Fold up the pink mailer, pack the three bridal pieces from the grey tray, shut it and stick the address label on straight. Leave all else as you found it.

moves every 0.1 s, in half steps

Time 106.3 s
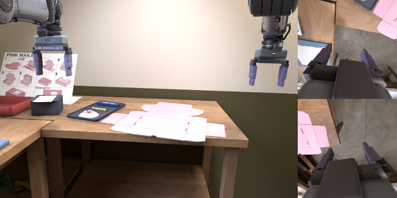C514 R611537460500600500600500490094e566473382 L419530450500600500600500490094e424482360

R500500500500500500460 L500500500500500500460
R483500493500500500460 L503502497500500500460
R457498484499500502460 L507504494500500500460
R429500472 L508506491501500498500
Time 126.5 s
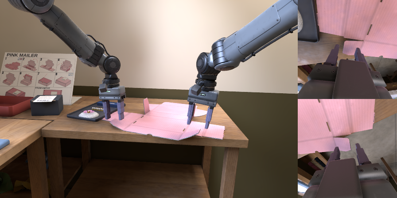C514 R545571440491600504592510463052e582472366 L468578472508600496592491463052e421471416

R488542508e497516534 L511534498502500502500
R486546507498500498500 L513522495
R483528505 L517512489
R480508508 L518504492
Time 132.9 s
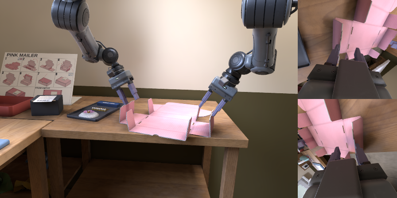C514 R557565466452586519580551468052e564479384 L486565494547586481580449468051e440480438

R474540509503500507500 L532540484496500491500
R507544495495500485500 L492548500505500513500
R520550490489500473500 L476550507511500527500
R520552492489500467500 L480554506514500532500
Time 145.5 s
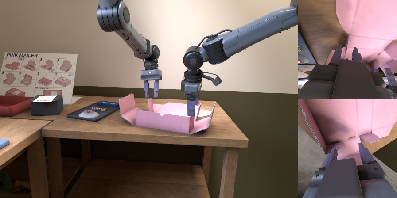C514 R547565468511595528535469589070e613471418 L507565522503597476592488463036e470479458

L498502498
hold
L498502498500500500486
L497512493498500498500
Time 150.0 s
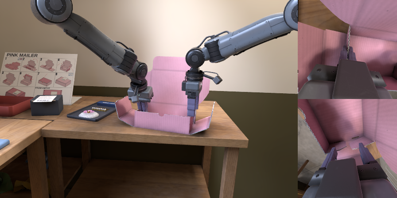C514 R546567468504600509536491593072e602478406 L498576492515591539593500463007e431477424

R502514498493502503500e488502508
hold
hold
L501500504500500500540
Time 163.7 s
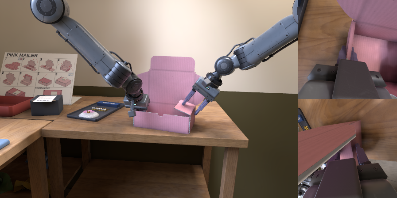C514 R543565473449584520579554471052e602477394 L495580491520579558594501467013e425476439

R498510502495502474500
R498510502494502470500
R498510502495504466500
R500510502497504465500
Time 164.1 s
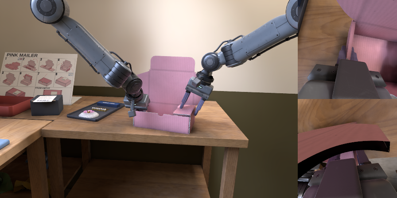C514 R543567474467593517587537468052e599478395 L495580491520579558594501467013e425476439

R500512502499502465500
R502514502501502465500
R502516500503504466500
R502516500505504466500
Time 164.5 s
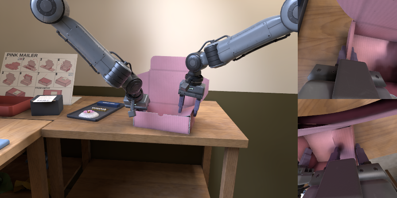C514 R542571474496598519593510466052e598479400 L496580491520579558594501467013e425476439

R502516500513502468500
R504518501520500474500
R506520501525500479500
R508520500528500481500e499494561
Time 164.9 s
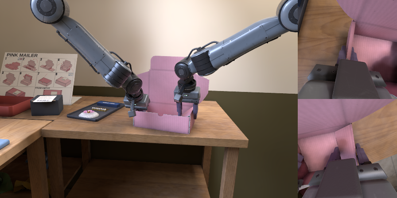C514 R543574474515593534594497466052e600478412 L496580491520579558594501467013e425476439

R510514500532500484500e490496555
R514510501532500486500
R512506501531498490500
R512504501528498492500
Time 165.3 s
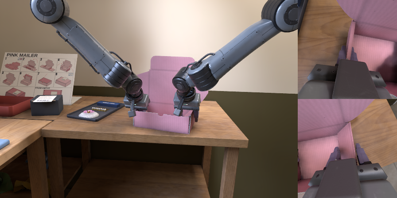C514 R544576474522581555594497466053e596478421 L496580491520579558594501466013e425476439

R510502500519500496500
R508500502509502498500
hold
hold
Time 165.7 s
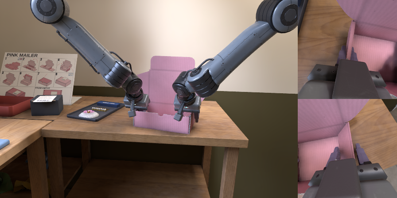C514 R545576474523576560594498466052e593478422 L496580491520579558594501467013e425476439

hold
R508500502500500500460
R508502502500500500460
R510504500500502500460
R512506501
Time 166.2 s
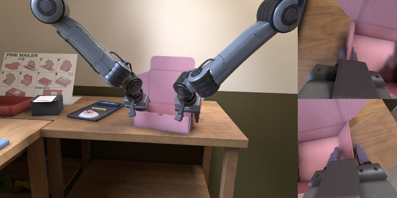C514 R545576474523576560594499466052e593478422 L496580491520579558594501467013e425476439

R516508501
R516510499
R515508499
hold
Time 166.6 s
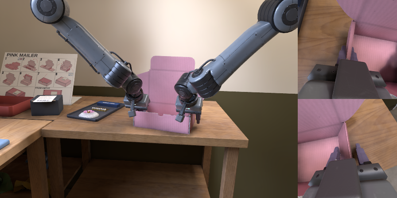C514 R546577474523577560594499465052e594478421 L496580491520579559594501467013e425476439

hold
R516504499501500496461
L498514508508500500500
hold
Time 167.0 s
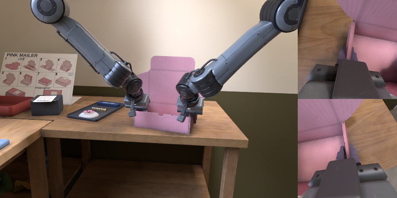C514 R547578474522577559594499466018e595478421 L496580491520579558594501467013e425476439

hold
R505504503501502496496
hold
R504512503501502496496
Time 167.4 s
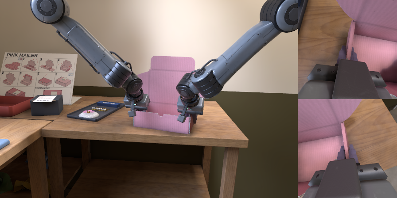C514 R547578474522577560594499466015e595478421 L496580491520579558594501467013e425476439

R504518503
R502526502
R502530502501500496506
hold
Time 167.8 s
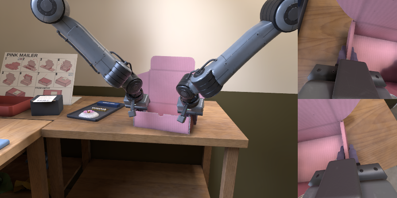C514 R548579474522579558594499466015e594478420 L496580491520579558594501467013e425476439

hold
R501522506
hold
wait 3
R501520506509500496490
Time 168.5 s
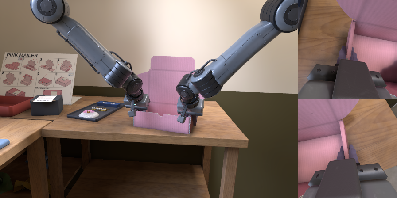C514 R547580474522579557594499466015e594478420 L496580491520579558594501467013e425476439

hold
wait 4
R501520506508498493507
hold
hold
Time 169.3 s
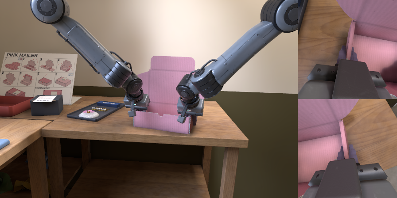C514 R548580474522579557594499465014e595478420 L496580491520579558594501467013e425476439

hold
hold
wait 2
R501512506507500495490
R501506506e482504508
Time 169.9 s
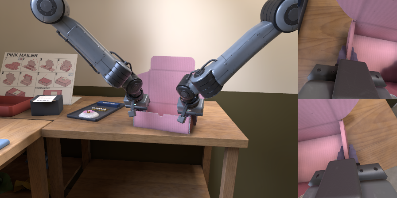C514 R548580474522579557594499466015e595478420 L496580492520579558594501467013e425476439

R501500506
R501498506
R501498504507500495493
R499498504505500497493
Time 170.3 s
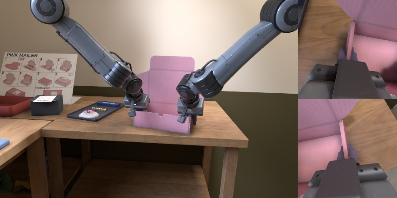C514 R548579474522578558594499466013e595478421 L495580492520578559594501467013e425476439

R501500504505502497493
R502500502
hold
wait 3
R502500502505502497506
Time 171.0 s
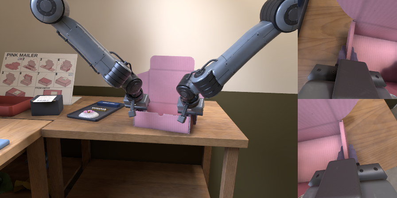C514 R548579474522578558594499466013e595478421 L495580492520578559594501467013e425476439

hold
R502506502
R502512502
R500516502505502495506
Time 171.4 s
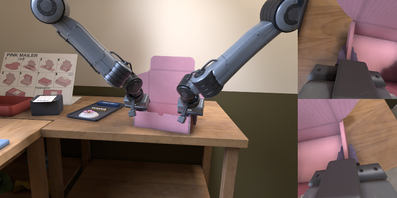C514 R548579474522578558594499466014e595478421 L495580492519579558594501467013e425476439

R500522502
R500522502
hold
R500520502505500495500
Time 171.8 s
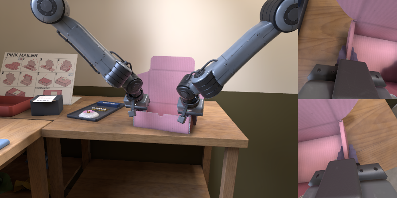C514 R548580474522579558594499466014e594478420 L495580492519579558594501467013e425476439

hold
hold
R502524502505500495526 L501520506509500498540
R502526502 L501524506509500498540
L499526506508502500540
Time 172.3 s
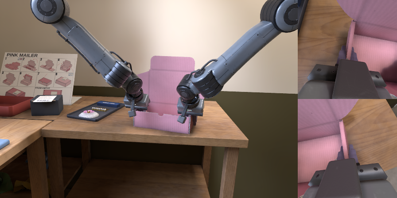C514 R548580474521579557594499466014e595478420 L496580492520579558594501467014e425476439

L499526506508502500540
L499524506511500498540
R502520502 L499518506511500498540
R500500502507498495500 L497490504506504499537
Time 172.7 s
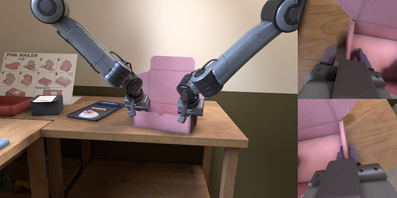C514 R548580474521580557594499466018e595478420 L496580491520580557594501466065e424476439

R500476498503494496500 L496456501502508500500
R497446493498492500500e541480517 L496420497496510501500
R498424491493490503500e561470519 L493408492487514503500
R500420492489486504500e569466511 L472418496483512505500
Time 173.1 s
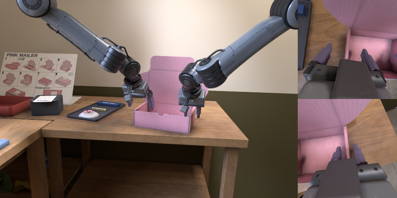C514 R547569473517582555596499473040e605475423 L494565490522584550591501458094e412470442

R501424488487484505500e569466500 L446438505480508508500
R510436484484484507500e574464481 L420468512478502510500
R523450480480482508500e576462459 L404494521476496509500
R531460478480480508500 L397504523476492509500
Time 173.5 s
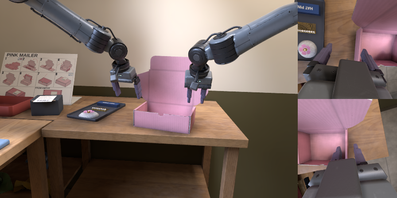C514 R549554469506589546599501485040e621467419 L478557492518592535590499457094e397458447

R533466478480480508500 L395506523475492511500e461454529
R534468476480480510500 L393506522473494511500
R536468477480480510500 L393506524473494511500
R538470475480478508500 L395508523475492513500
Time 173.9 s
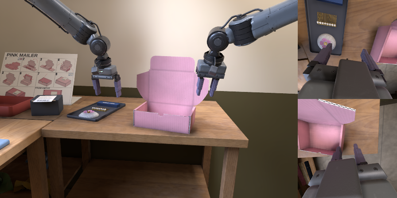C514 R557547464494595532600507500040e632459405 L455558497509598518593499462094e390449453

R538470473480478508500 L399512522475492511500
R538468473478480510500 L414530519480494510500
R538470475478482508500 L436550515484496507500
R536472477480482506500 L468560506491498504500
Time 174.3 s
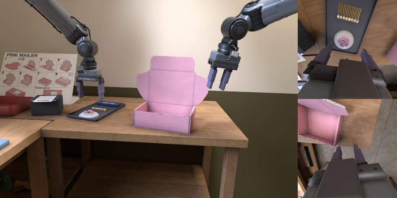C514 R565540459484597516598514514040e638454403 L437564501501600503594500467094e391449457

R527478479484486507500 L492552500
R517488487489492504500 L500532500
hold
L498500502
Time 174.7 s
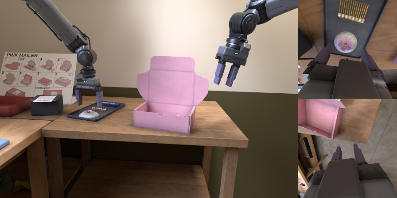C514 R569536456480598507596518519040e640451405 L436572502500600502594500467094e395453457

hold
hold
hold
L498522502
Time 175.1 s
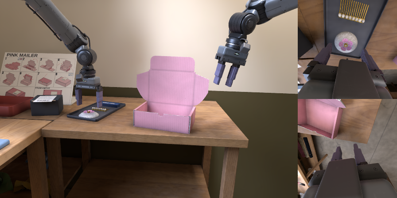C514 R569536456480598507596518519040e640451405 L435572501500600502594500467094e394453457

L495542503
L498542502
L498532502
L498528500
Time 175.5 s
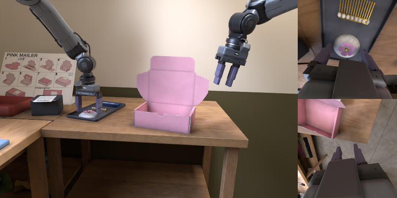C514 R569536456480598507596518519040e640451405 L435580502500600502594500467094e399458458

L500522500
L500512500
hold
L500502500
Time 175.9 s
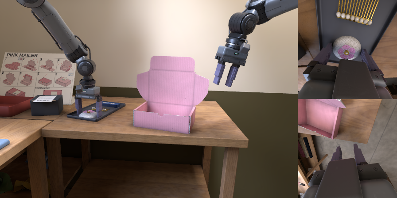C514 R569536456480598507596518519040e640451405 L435583502501600502594500467094e401459458

hold
L500502500500500500482
hold
hold
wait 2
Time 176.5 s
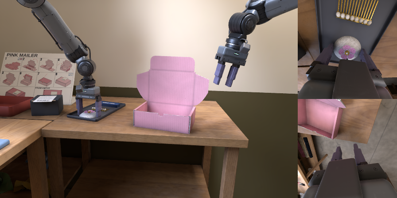C514 R569536456480598507596518519040e640451405 L435583502501600502594500467087e401459458

hold
L500498500
L500476500
L500448500
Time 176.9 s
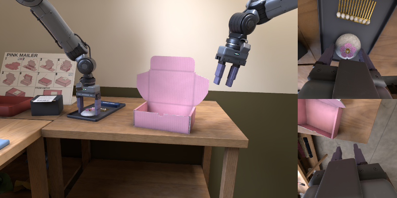C514 R569536456480598507596518519040e640451405 L435579502501600502594500467078e399458458

L502428500
L510420500e462456506
L533428497
L561442492500500498500
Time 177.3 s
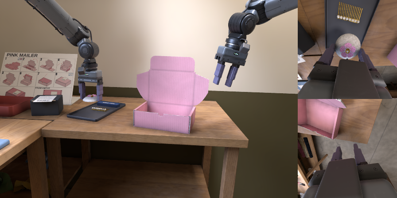C514 R568536456480598507596518519040e640451405 L440563502501600502594500467077e392450458

L586468489502498498500
L599490488
L607500488502500498500
L603500487
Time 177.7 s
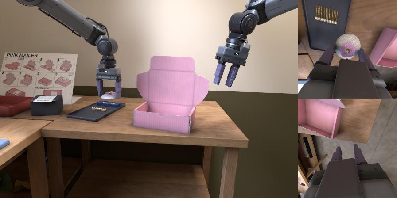C514 R569536456480598507596518519040e640451405 L462560499501600504595500468077e399458458

L602500483502500498500
L602502481
L601502476
L600502474502500500500
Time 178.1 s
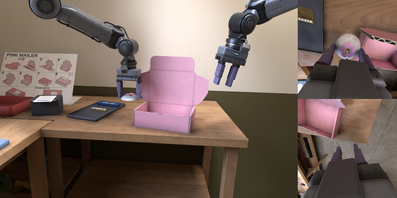C514 R569536456480598507596518519040e640451405 L484560494502600505595500468077e412468457

L599502476
L599502476e566530506
L601500476502500498500
L601500476
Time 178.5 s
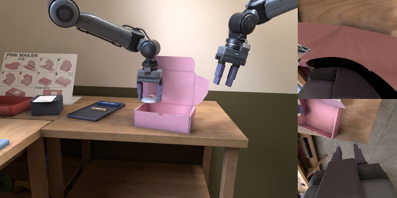C514 R569536456480598507596518519040e640451405 L507561489502600507595500468077e428475458

L600502474
L597502475
L578500480
L556500485502500498500
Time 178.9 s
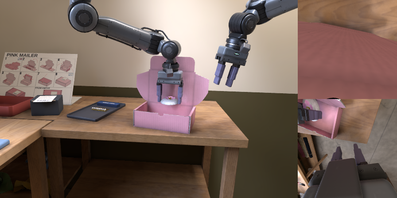C514 R569536456480598507596518519040e640451405 L526561484502600507595500468077e443479459

L528500492
hold
L500500500
hold
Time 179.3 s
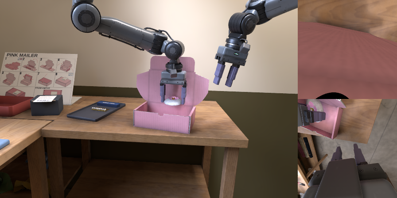C514 R569536456480598507596518519040e640451405 L528561483503600508595500468077e446479459

L500504500
L500524502
L498548502e511496527
L500566500
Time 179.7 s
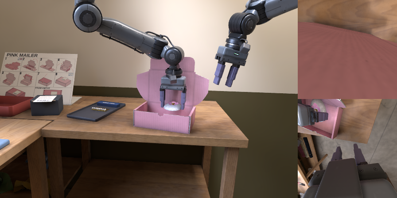C514 R569537456480598507596518519040e640451405 L528569483503600508595500467077e447479462

L500572500
L500560500
L498542502
L498530500
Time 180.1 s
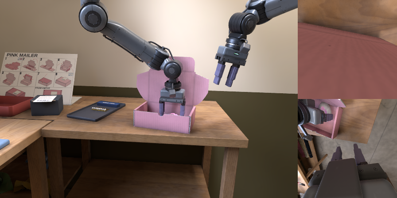C514 R569536456480598507596518519040e640451405 L528580484503600508595500468077e452478465

L500522500
hold
L500502500
hold
hold
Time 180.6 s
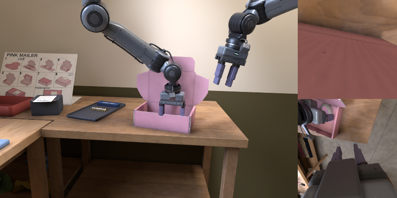C514 R569536456480598507596518519040e640451405 L528583484503600508595500468077e453478465

L500502500500500500517
hold
hold
hold
hold
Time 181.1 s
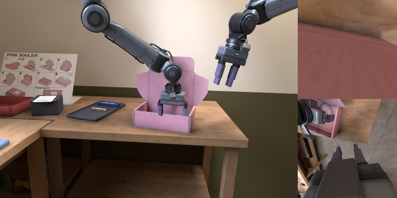C514 R569536456480598507596518519040e640451405 L528583483503600508595500468094e454478465

hold
L496486499
L495462495
L498434491
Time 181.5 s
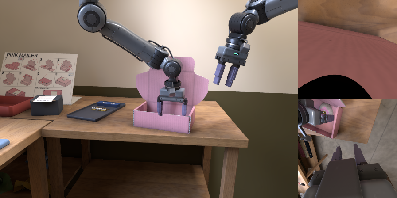C514 R569536456480598507596518519040e640451405 L527577483503600508595500468094e451479465

L499412487e465502482
L483412494e460500475
L456430507498502502500e452500467
L429456518
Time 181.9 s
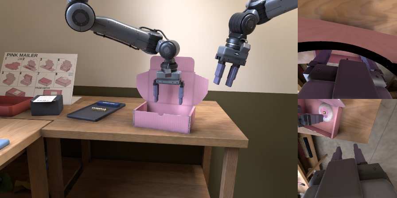C514 R569536456480598507596518519040e640451405 L521560483503600507594500467094e441479459

L411482526
L404496531498500502500
L401500532
L401500532e434476501
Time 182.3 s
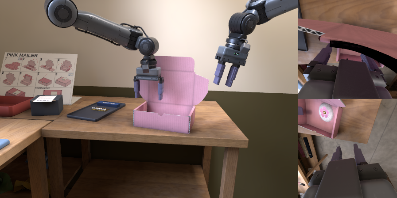C514 R569536456480598507596518519040e640451405 L500558489502600506594500467094e427476455

L401502532498500502500e437472507
L403500535
L404500531498502502500
L405502535498502502500
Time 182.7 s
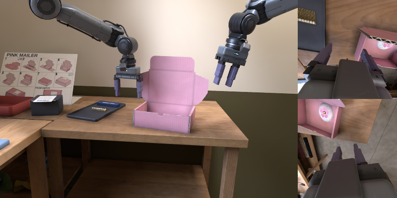C514 R569536456480598507596518519040e640451405 L480558496501600504594500466094e413469456

L407502544
L412500551498500502500
L416500558496502501500
L424502568
